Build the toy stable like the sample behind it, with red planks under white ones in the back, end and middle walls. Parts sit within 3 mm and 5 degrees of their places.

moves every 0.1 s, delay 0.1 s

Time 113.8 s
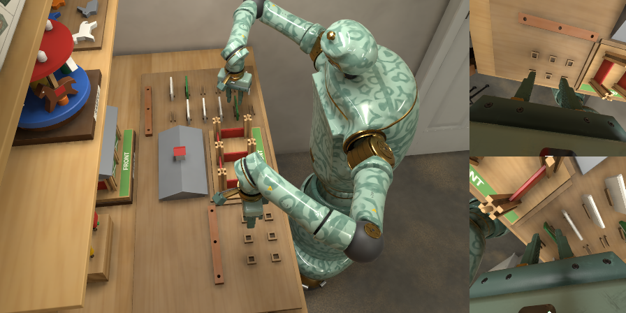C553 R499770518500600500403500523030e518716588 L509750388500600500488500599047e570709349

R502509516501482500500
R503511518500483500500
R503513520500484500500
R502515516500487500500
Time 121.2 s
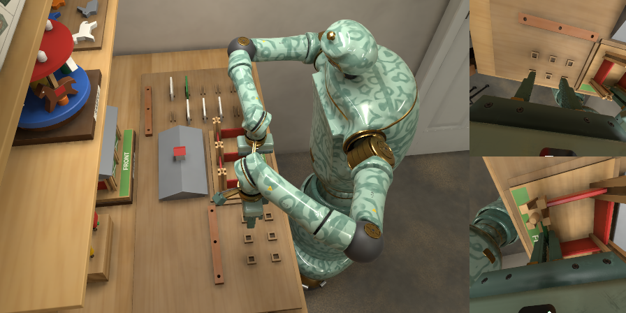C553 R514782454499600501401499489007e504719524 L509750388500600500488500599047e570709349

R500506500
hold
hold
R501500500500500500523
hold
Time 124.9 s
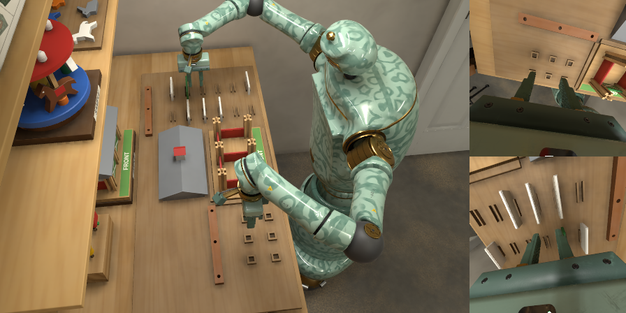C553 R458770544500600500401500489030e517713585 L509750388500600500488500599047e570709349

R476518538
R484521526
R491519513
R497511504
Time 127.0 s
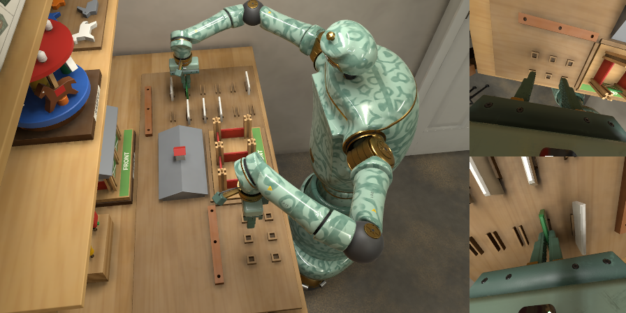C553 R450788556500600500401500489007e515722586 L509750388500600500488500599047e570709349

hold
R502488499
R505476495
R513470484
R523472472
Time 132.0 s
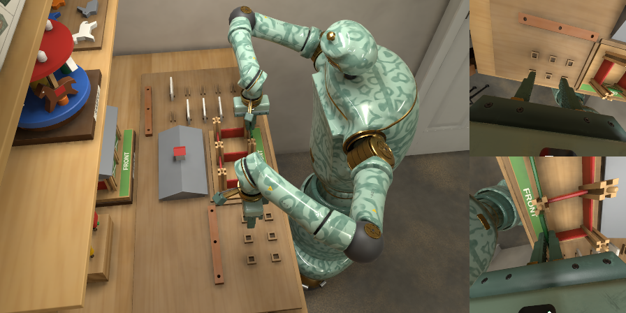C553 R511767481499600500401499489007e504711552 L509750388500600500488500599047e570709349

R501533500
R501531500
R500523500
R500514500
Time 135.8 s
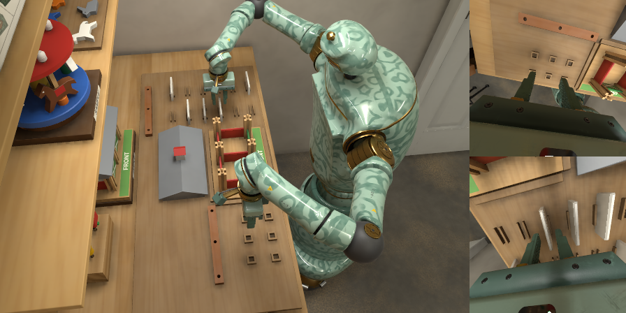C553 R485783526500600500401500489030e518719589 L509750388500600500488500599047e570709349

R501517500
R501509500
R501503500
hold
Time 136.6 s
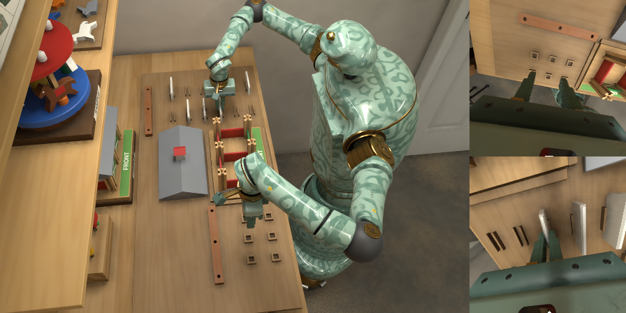C553 R485788526500600500401500489007e518722589 L509750388500600500488500599047e570709349

hold
hold
R501486500500502500500
R501472500500504500500
R501460500500510500500
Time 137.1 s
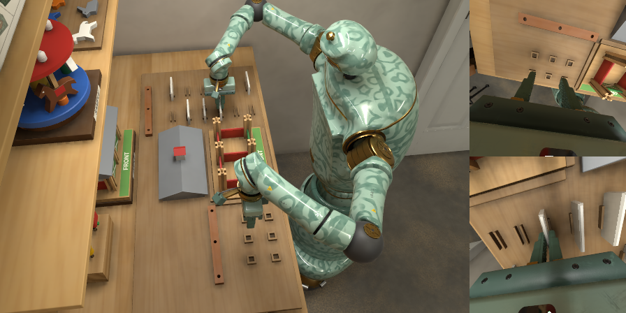C553 R485783526500600500400500492007e519719590 L509750388500600500488500599047e570709349

R501452500500516500500
R501450498500518499500
R502452494500518499500
R503459487500519500500
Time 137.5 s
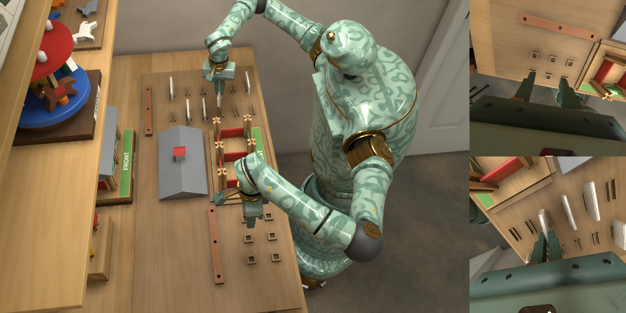C553 R485762525500600499401500517007e520710588 L509750388500600500488500599047e570709349

R504465481500519500500
R505473473500518500500
R507481466500518500500
R508489459500519500500
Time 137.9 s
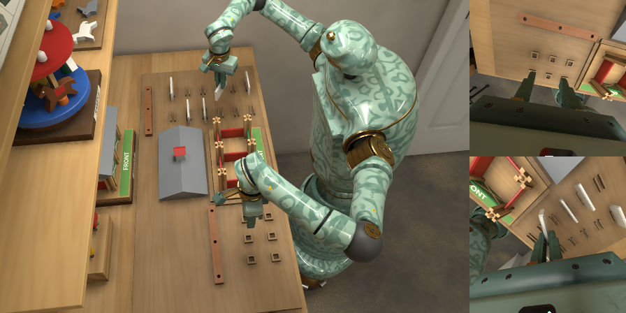C553 R487751514500600500410500543007e516704580 L509750388500600500488500599047e570709349

R509494454500519500500
R509498450500518500500
R510499448499518500500
R510500448499519500500
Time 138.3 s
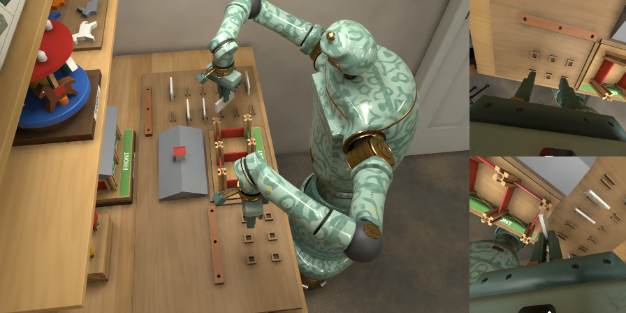C553 R491749494500600501425499566007e509703562 L509750388500600500488500599047e570709349

R510500448499519500500
R510500448499518500500
R510499448499518500500
R510499448500519500500
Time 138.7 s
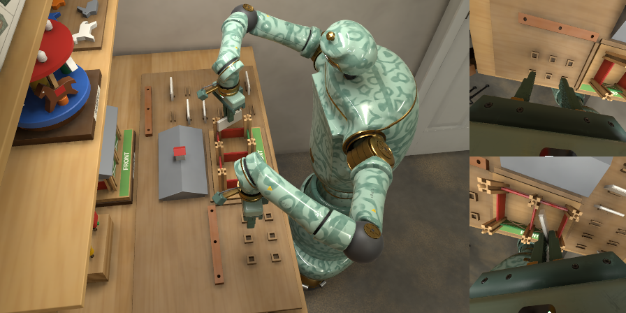C553 R495749471500600500446500584007e506703542 L509750388500600500488500599047e570709349

R510500448500519500500
R509500451499519501500
R508501455499518501500
R507503460499517501500
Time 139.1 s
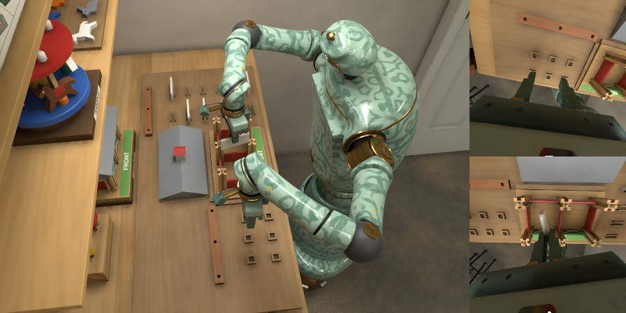C553 R499749450500600501471499596007e508703521 L509750388500600500488500599047e570709349

R506505466499516500500
R505509475499511500500
R503512484500507500500
R501509493
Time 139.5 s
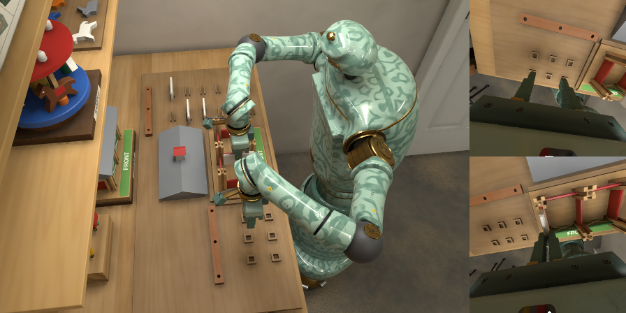C553 R501753439500600501488500599007e512706509 L509750388500600500488500599047e570709349

hold
hold
hold
hold
R501501500500500501500
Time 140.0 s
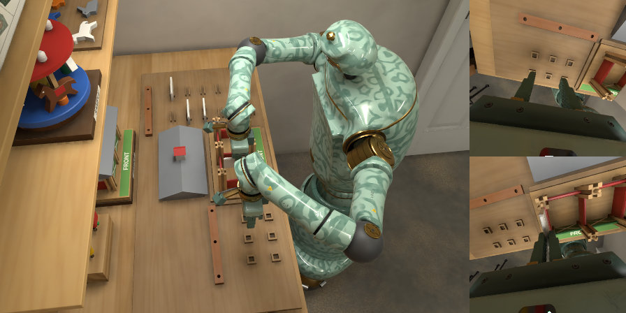C553 R501754439500600500489500599007e512707509 L509750388500600500488500599047e570709349

R502503500
R502505501500500501500
R501505501
R500504500
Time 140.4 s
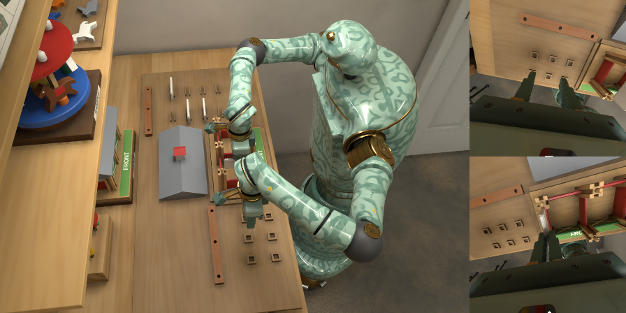C553 R501756439499600500489499599007e511708509 L509750388500600500488500599047e570709349

R500504500e498507499
R501504500
R501505501
R500504501
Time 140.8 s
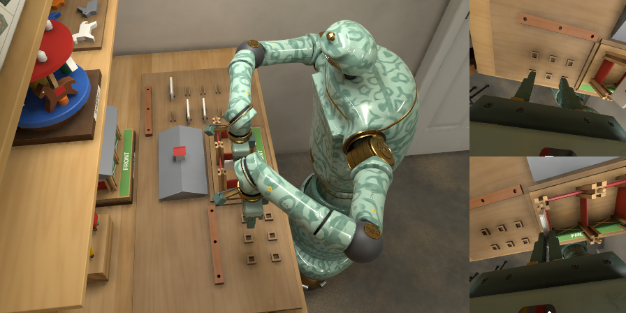C553 R501757438499600500489500599007e510710509 L509750388500600500488500599047e570709349

R500504501
R500504500
R500505500
R501504500
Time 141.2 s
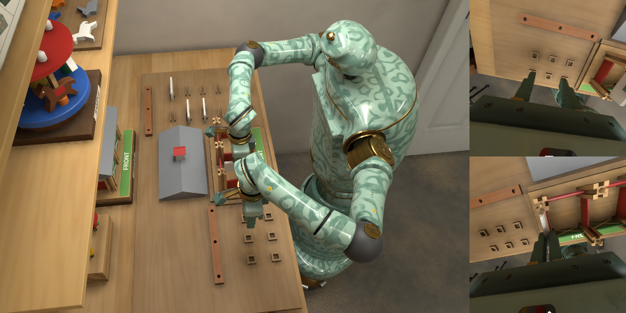C553 R501759439499600500489499599007e510711509 L509750388500600500488500599047e570709349

R501504500
hold
hold
hold
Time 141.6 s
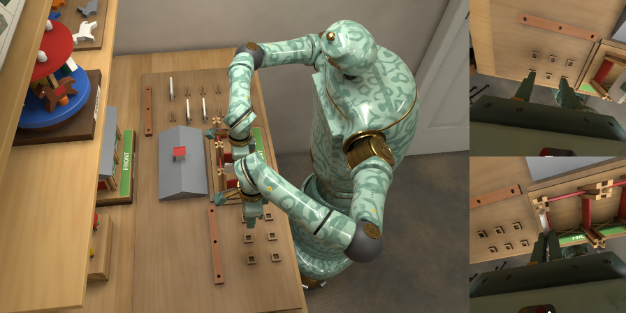C553 R501761438499600500489499599007e510712510 L509750388500600500488500599047e570709349

R501507501
R500515501
R500520500
R500519500
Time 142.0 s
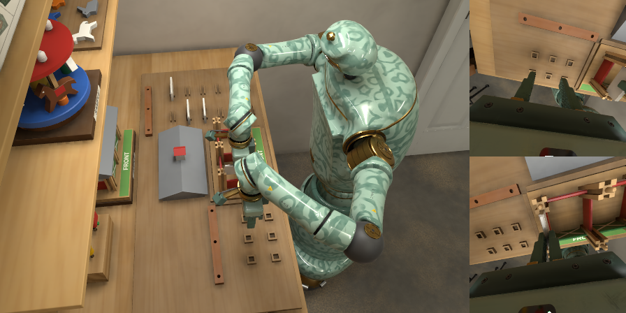C553 R501765439499600500489499599007e509716510 L509750388500600500488500599047e570709349

R501515500
R501509501
R501504501
hold
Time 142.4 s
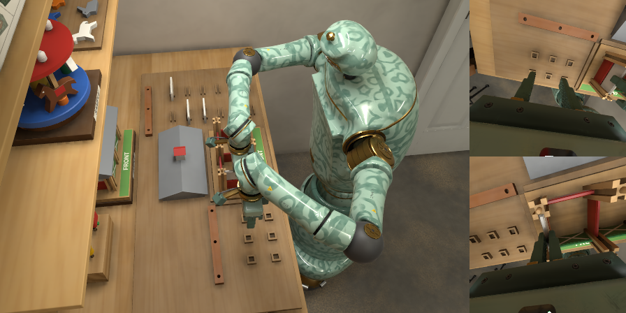C553 R501771439499600500489499599007e508718510 L509750388500600500488500599047e570709349

hold
hold
R500499500500500500523
hold
hold
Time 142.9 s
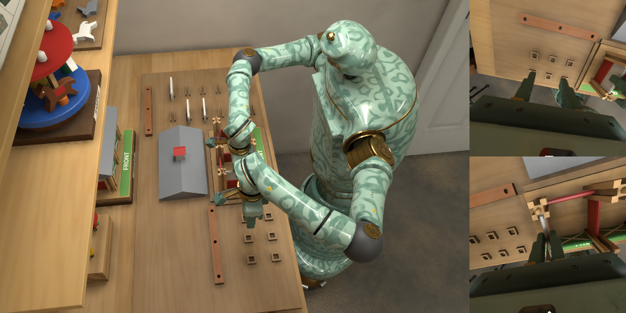C553 R501771439499600500489500599030e508718510 L509750388500600500488500599047e570709349

R501500500
hold
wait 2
R501487501
R500475502500498500500
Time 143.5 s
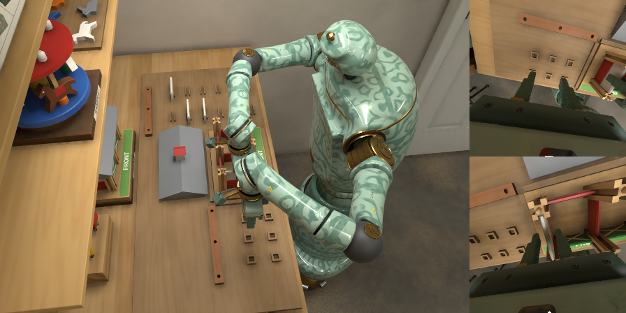C553 R501769439499600500489499599030e508717510 L509751388500600500488500599047e570709349

R498468508500491500500
R495467516500485500500
R491474524500482500500
R489483530500481500500
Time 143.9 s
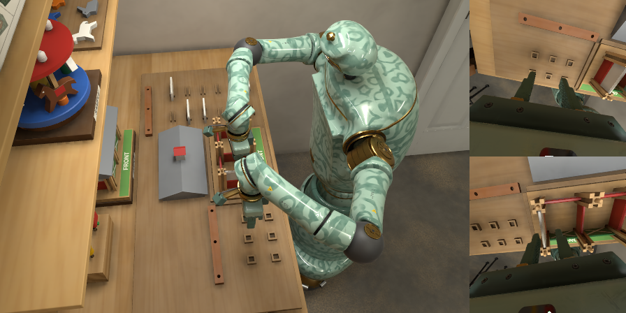C553 R499757445499600500471500596030e508708516 L509750388500600500488500599047e570709349

R487492536501481500500
R485497541501482500500
R484500545500482500500
R483501547500482500500
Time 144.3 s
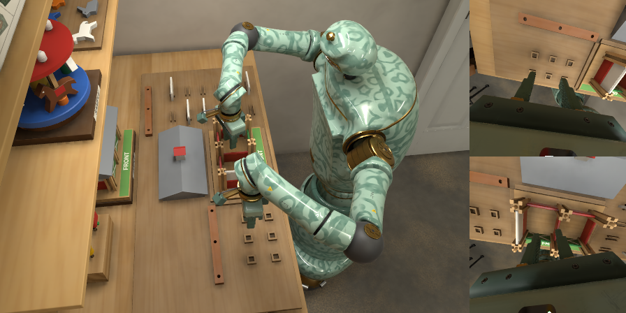C553 R493755461499600500446499584030e505706532 L509750388500600500488500599047e570709349

R483501548501482500500
R483502548501482500500
R483502548500481500500
R482502548500481500500
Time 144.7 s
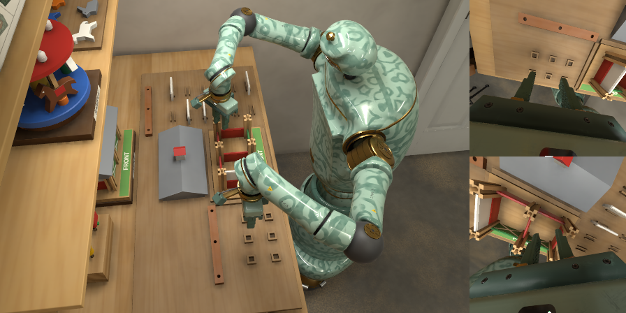C553 R485756482499600500425499566030e505705551 L509750388500600500488500599047e570709349

R482501548501481500500
R483502548501482500500
R483502548501482500500
R483503547501482500500
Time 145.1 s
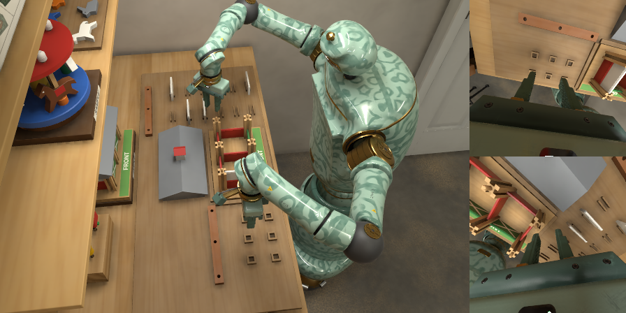C553 R477757502499600500410499543030e509705567 L509750388500600500488500599047e570709349

R484507543501481500500
R486512538500481500500
R489518532500482500500
R491524526501482500500
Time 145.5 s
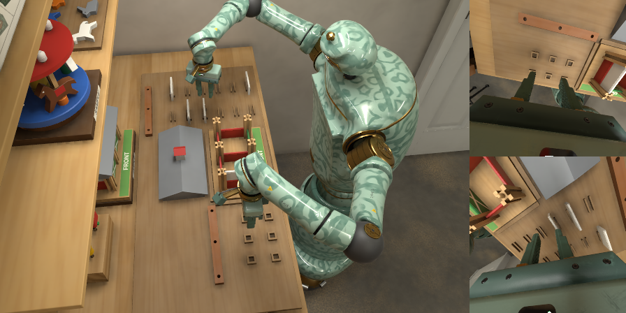C553 R471762519500600499401500517030e513708578 L509750388500600500488500599047e570709349

R493531519501482500500
R495534512500482500500
R498531507500486500500
R500522503500492501500
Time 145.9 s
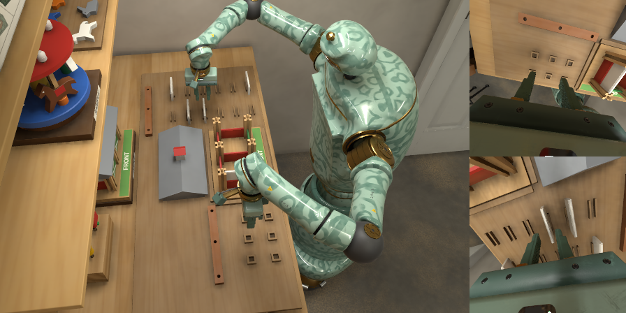C553 R469776525500600500400500492030e513714581 L509750388500600500488500599047e570709349

R501512501500496501500
hold
hold
hold
R501509499
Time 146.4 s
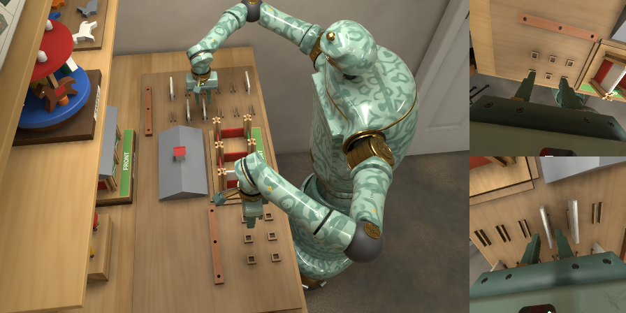C553 R469779525500600500401500489030e513716581 L509750388500600500488500599047e570709349

R501519499
R501522500
R501517500
R501510500
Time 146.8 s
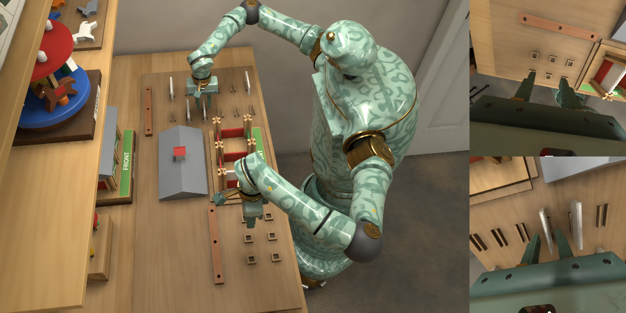C553 R469786525500600500401500489030e513720581 L509750388500600500488500599047e570709349

hold
hold
R500499500501500500470
hold
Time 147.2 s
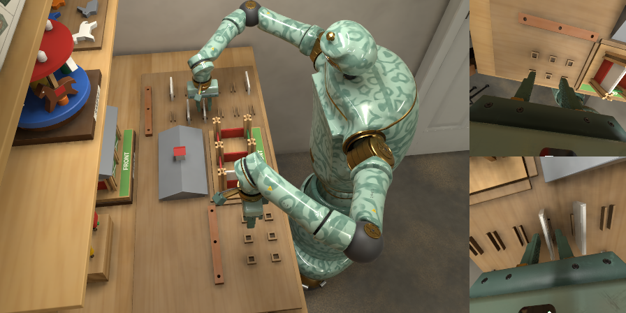C553 R469788525500600500401500489025e512720581 L509750388500600500488500599047e570709349

hold
hold
hold
hold
R501487500
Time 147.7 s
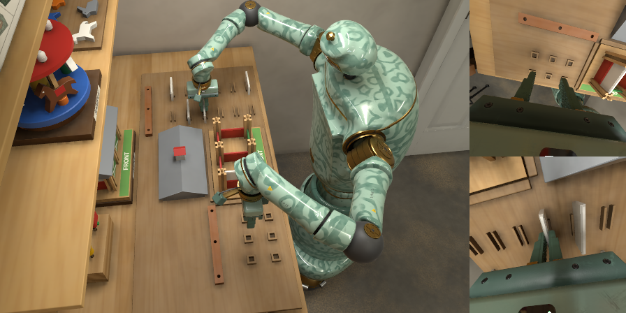C553 R469788525500600501401500489007e512720581 L509750388500600500488500599047e570709349

R501474500
R501461500
R501453500
R501448497
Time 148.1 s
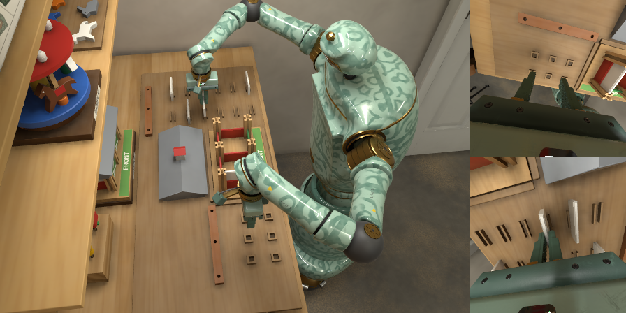C553 R469773525499600500401499489007e514713581 L509750388500600500488500599047e570709349

R503449492
R505453483
R507460472
R509472461
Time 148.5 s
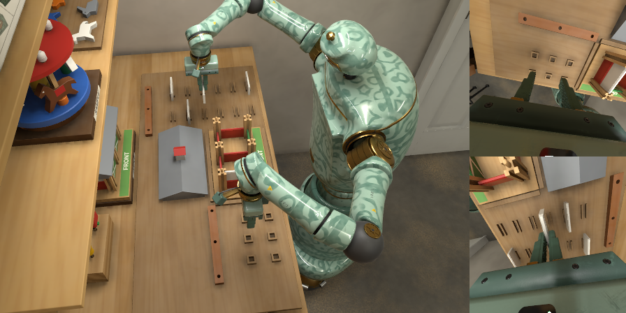C553 R471753518500600501401500489007e514702575 L509750388500600500488500599047e570709349

R511483454
R512492451
R512497450
R513500449
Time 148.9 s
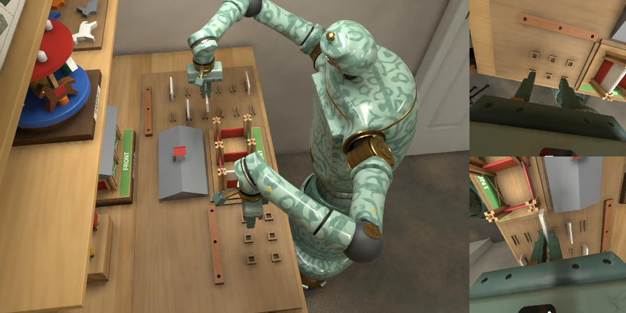C553 R476749497500600501401500489007e510699560 L509750388500600500488500599047e570709349

R513500449
R512499449499500500500
R512499450
R512500450
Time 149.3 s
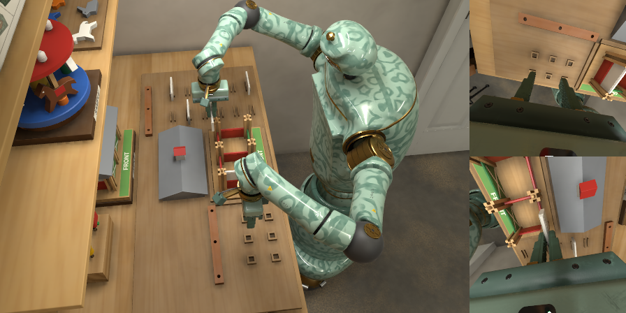C553 R481749476500600501401500489007e507698542 L509750388500600500488500599047e570709349

R512500450
R512502451500500500500
R511505455
R508509468
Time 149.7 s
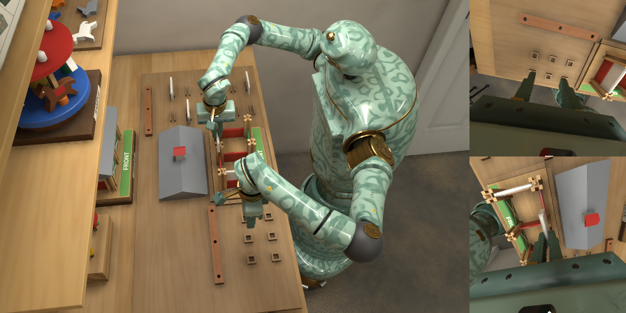C553 R486750455500600502401500489007e509700522 L509750388500600500488500599047e570709349

R504512482
R501508494
R501503499
hold
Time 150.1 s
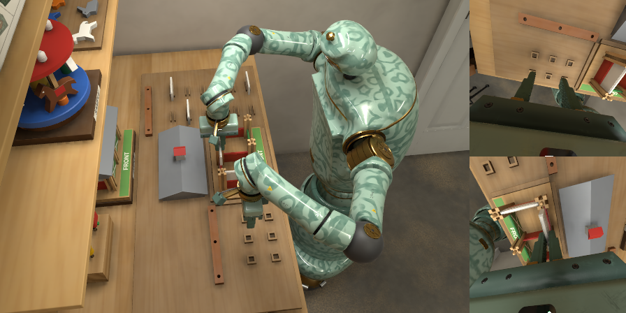C553 R487753450500600501401500489007e510702518 L509750388500600500488500599047e570709349

hold
hold
R500501501499500500500
R500503501
R500505501
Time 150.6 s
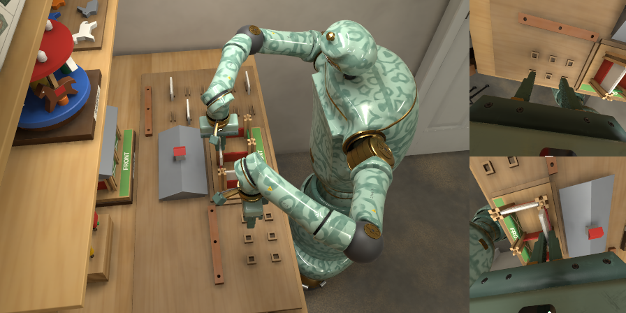C553 R487754450500600500401500489007e509702519 L509750388500600500488500599047e570709349

R501505500
R501504500
R501504500e498507502
R500504500
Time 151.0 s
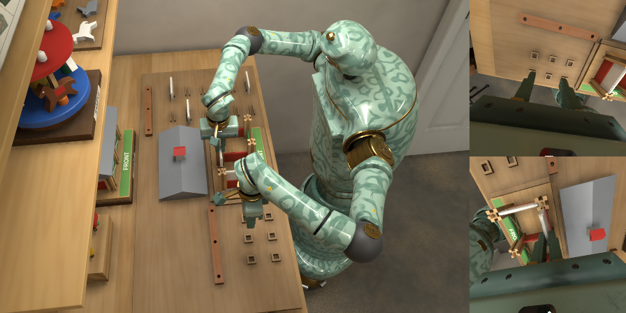C553 R487756450500600500401500489007e509704519 L509750388500600500488500599047e570709349

R500505500
R500505500
R501504501
R501504501
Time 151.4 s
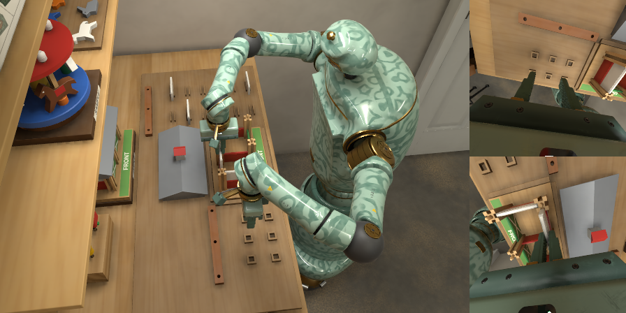C553 R487758450500600500401500489007e508706519 L509751388500600500488500599047e570709349

R501505501
R500505500
R500504500
hold
